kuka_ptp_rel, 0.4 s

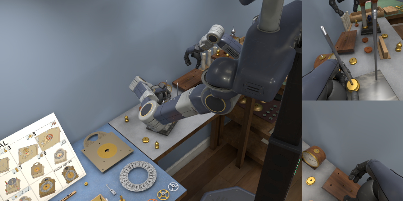R joints 73 27 -69 119 18 -90 19, 446 -283 993, 1 0 -100, 98 -18 1, 37, tips 15 21 124, 23 72 125, 6 73 125, -10 41 66, -22 39 59. L joints 4 55 -71 42 98 -64 -50, 479 -80 856, -36 -9 -93, -19 98 -2, 16, tips 18 -25 107, 18 -67 108, 6 -45 63, -10 -42 56, -22 -42 51. Torso joints 662. Base. Camera -199 930 1889, 47 -61 -63, -82 -57 -7

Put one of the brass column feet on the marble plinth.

R: PTP_REL {A1 -0.09, A2 0.08, A3 0.06, A4 -0.11, A5 0.05, A6 0.03, A7 0.03}
R: GRIP(37.0)
L: PTP_REL {A1 -0.61, A2 -0.24, A3 0.36, A4 -1.24, A5 0.16, A6 0.15, A7 -0.95}
L: GRIP(1.1)
